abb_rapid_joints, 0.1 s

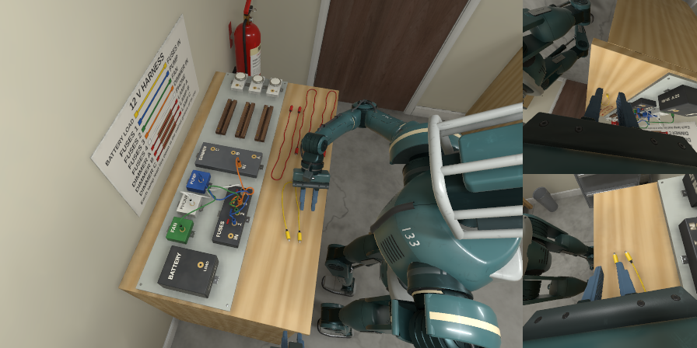R joints 37 53 -43 129 91 -77 143, 324 -103 138, -9 61 -79, 99 13 -1, 24. L joints 105 97 -115 126 117 -63 114, 314 280 148, 6 -62 -79, 100 8 1, 26. Torso joints 450. Base. Camera 388 347 1019, 10 -52 -85, -98 -21 1
T_ROB_R: MoveAbsJ [37.1,53.2,-42.9,129.0,90.7,-77.3,143.5], vmax, fine, tool0;
T_ROB_R: g_MoveTo 24.4;
T_ROB_L: MoveAbsJ [105.2,96.6,-115.5,125.6,117.2,-63.0,113.8], vmax, fine, tool0;
T_ROB_L: g_MoveTo 25.7;
Set_torso [449.8];
Set_base [0.0,0.0,0.0];

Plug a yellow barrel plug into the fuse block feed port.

T_ROB_R: MoveAbsJ [34.7,53.1,-44.1,127.7,88.5,-75.5,141.2], vmax, fine, tool0;
T_ROB_L: MoveAbsJ [105.3,96.5,-115.5,125.6,117.2,-63.0,113.8], vmax, fine, tool0;
Set_base [0.0,-0.3,0.0];
